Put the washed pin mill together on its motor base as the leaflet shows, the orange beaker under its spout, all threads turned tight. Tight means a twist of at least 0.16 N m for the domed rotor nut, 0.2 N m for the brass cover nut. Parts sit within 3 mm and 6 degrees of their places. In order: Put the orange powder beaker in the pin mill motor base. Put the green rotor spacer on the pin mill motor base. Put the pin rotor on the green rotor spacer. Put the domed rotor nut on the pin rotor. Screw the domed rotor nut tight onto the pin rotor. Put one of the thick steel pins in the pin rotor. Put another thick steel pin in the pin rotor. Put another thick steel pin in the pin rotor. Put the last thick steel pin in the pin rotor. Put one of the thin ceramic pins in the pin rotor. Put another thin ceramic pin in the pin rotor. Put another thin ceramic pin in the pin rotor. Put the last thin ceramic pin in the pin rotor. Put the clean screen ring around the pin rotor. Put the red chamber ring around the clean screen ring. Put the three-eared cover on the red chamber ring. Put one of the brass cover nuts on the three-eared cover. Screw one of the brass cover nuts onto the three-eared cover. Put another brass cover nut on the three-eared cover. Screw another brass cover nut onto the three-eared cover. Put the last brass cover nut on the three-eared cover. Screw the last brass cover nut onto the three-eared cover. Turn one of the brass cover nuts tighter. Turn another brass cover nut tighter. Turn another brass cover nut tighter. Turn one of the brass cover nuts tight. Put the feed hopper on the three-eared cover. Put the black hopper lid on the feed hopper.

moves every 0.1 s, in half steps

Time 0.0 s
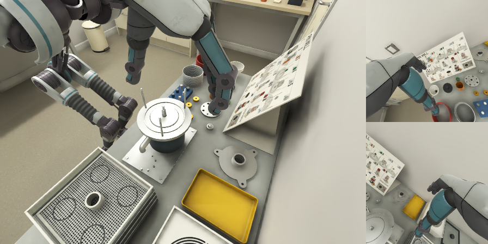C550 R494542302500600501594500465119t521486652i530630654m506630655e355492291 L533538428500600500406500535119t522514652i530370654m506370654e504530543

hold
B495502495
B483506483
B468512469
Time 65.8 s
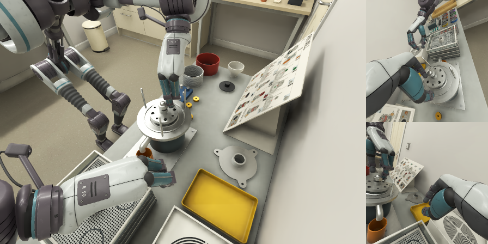C550 R482590283536588533589458516015t521540653i530575654m506575654e333543290 L488586347501600499501501600031t522477653i521406655m509446593e506561482

L453498487i500499500
L449498509e500492500
L456500530i501505499e504494520
L470500543i501507499e506498534
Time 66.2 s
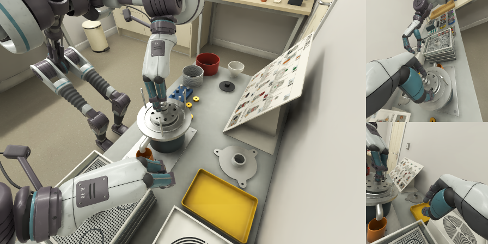C550 R481590283536587533589458516015t521540653i530575654m506575654e333543290 L479586347502600499501501600034t522477653i521401655m509446593e506559481

L500500541i501508499e506502539
L529498531
L544502512i500500501
L548504490
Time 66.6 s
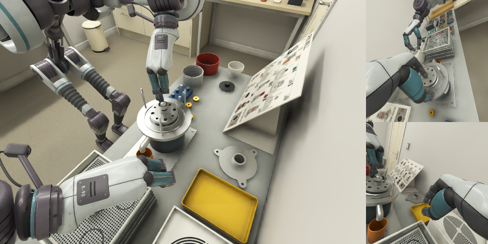C550 R481590284536587533589458516015t521540653i530575654m506575654e333543290 L482585354501600499502501600029t522478653i523411654m509446593e507560488

L544502470i499496501
L530502459i499494500
L500502459i499492500
L471502467i499493500
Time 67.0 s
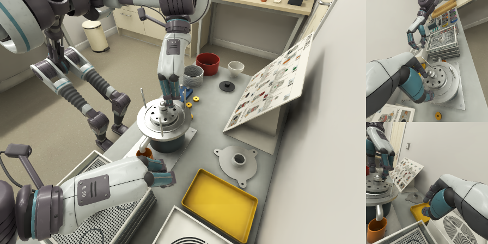C550 R482590283536588533589458516015t521540653i530575654m506575654e333543290 L488586347501600499501501600031t522477653i522407654m509446593e506561482

L453498487i500499500e497490484
L449498508i500502500e501490502
L456498530i501505500e504496520
L470500543i501507500e505502533
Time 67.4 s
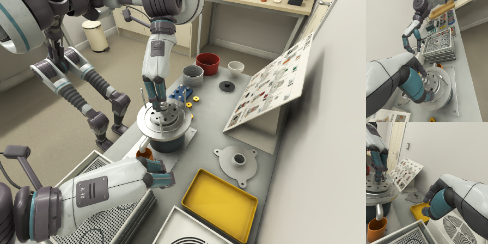C550 R481590283536587533589458516015t521540653i530575654m506575654e333544290 L479586347502600499502501600034t522477653i521401655m509446593e506559481

L502500540i501508500e506502539
L528500530i500503500
L543502510i499500500
L550502490i499498500
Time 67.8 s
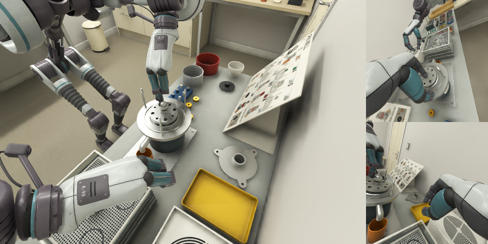C550 R482590284536587533589458516015t521540653i530575654m506575654e333543290 L482586353501600499502501600029t522478653i522410655m509446593e507560487

L544502470i499496500
L534504462i499493500
L517504469i499492500
hold
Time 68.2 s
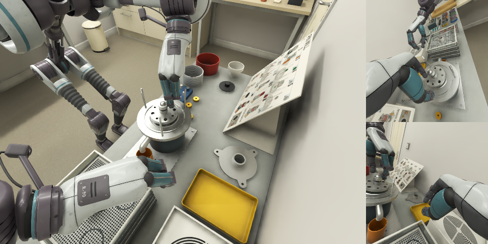C550 R482590283536588533589458516015t521540653i530575654m506575654e333543290 L490586348501600499502501600031t522477653i521406654m509446593e506561483

Li500500501
hold
Li500502500
hold
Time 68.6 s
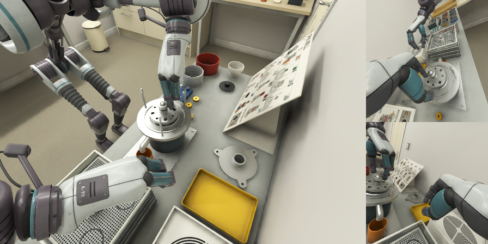C550 R481590284536587533589458516015t521540653i530575654m506575654e333543290 L489586347501600499501501600031t522477653i521406655m509446593e506561483

L500494500
L500482500
L500472500500498500500
L499472498500494500500e500476500
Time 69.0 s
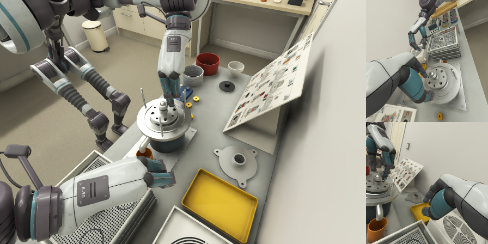C550 R482590283536587533589458516015t521540653i530575654m506575654e333543290 L489584347501600499501501600031t522477653i522407655m509446593e506559482

L499478498500486500500
L501486497500478500500
L499494498500476500500
L499496498500478500500
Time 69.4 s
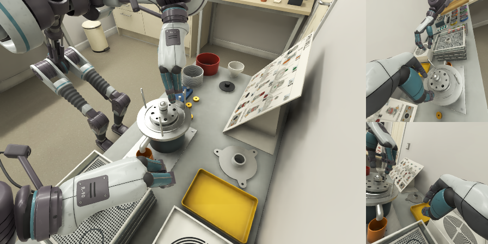C550 R481590283536587533589458516015t521540653i530575654m506575654e333543290 L489579347501600499487501599031t522477653i522407655m509446593e506555482

L499498498500484500500
hold
hold
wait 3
L499498503
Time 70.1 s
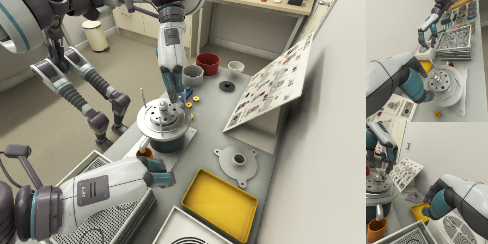C550 R481590283536587533589458516015t521540653i530575654m506575654e333543290 L489579347501600499481501598031t522477653i522407655m509446593e506554481

hold
hold
hold
Lt500501501i500498501m500500501
Lt499508502i501490502m499499511
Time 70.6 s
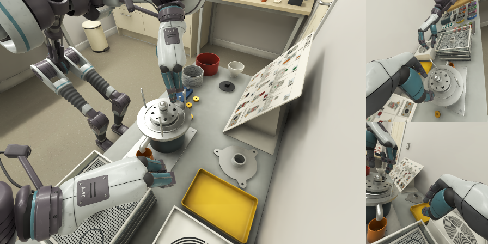C550 R481590283536587533589458516015t521540653i530575654m506575654e333543290 L489579347501600499481501598031t522478653i521406655m509446593e506554482

Lt500521501i503479501m498482541
Lt500528499i506471499m497448556
Lt500526497i508478498m499432544
Lt500517497i508486497m502451517
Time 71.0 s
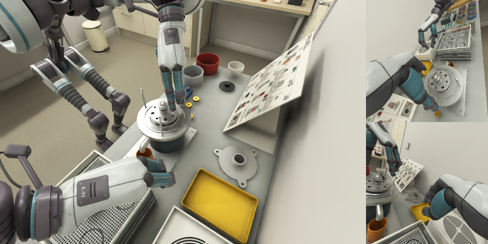C550 R481590283536587533589458516015t521540653i530575654m506575654e333543290 L489579347501600499481501598099t521506654i528375655m506398652e506554482

Li506495499m503474502
Lm502488500
hold
hold
